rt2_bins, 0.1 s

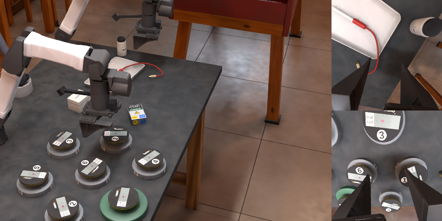R 398 -297 115, -2 -3 -100, -3 100 -3, 75. L 398 296 106, -6 1 -100, -6 100 2, 66. Camera 906 -1489 1115, -17 79 -59, 98 22 1

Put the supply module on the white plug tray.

0 129 130 128 127 126 124 0 127 128 127 126 128 121 136
